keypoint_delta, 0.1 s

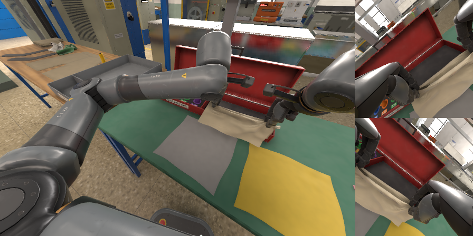R 302 286 257, 0 100 -1, 53 0 85, 0, tips 18 40 122, 24 56 124, 6 56 124, -14 43 57. L 147 286 362, 0 100 -1, -51 -1 -86, 0, tips 16 -37 123, 24 -52 124, 6 -51 124, -14 -43 57. Base. Head 14 46. Camera 420, 0 72 70, 100 0 0

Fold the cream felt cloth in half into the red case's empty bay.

R504500501t505533482i498481491m500484490r500499500 L503501502500500500500500500t507462480i498519491m500518489r500500500 B500500500
